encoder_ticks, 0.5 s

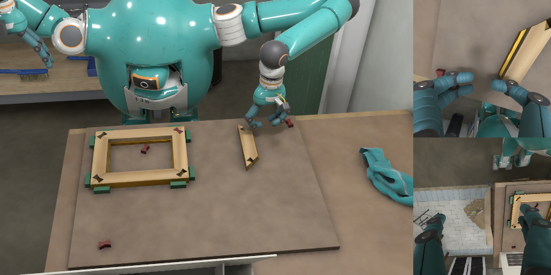R joints 57 134 2 115 -37 102 126, 291 -330 270, 0 0 -100, 0 100 0, 126, tips 0 -75 146, 12 74 147, -12 74 147. L joints 118 106 -86 137 -74 83 -16, 346 306 54, 0 0 -100, 31 -95 0, 26, tips 0 22 130, 12 -21 130, -12 -21 131. Torso joints 406. Base. Camera 1339 38 950, -73 7 -68, 10 100 0
2692,3572,2068,3361,1624,3211,3482,126,0,-75,146,12,74,147,-12,74,147,3393,3249,1072,3606,1207,2995,1864,26,0,22,130,12,-21,130,-12,-21,131,406,0,0,2048

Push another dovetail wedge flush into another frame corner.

2690,3572,2069,3360,1623,3211,3481,126,0,-75,146,12,74,147,-12,74,147,3392,3448,1023,3604,1199,3010,1568,26,0,21,130,12,-21,131,-12,-20,131,406,0,0,2048
